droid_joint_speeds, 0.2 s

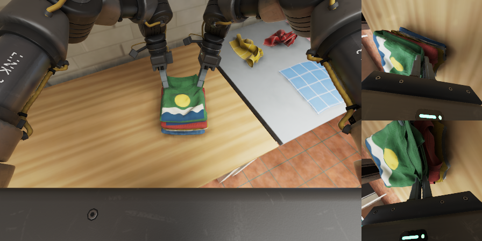R joints 100 0 -136 58 -49 59 -110, 571 -73 119, -40 23 -89, 91 2 -41, 5. L joints 98 -5 -133 52 -62 58 64, 567 58 119, -40 -16 -90, 91 2 -41, 8. Torso joints 742. Base. Head 0 60. Camera 117 0 620, 50 0 -87, 0 -100 0

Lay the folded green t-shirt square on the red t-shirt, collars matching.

[0.05, 0.18, 0.23, 0.35, 0.02, -0.51, 0.11, 0.83, 0.01, 0.21, 0.35, 0.37, 0.00, -0.55, 0.14, 0.79, 0.000, 0.000, 0.000, 0.00, 0.00, 0.00]
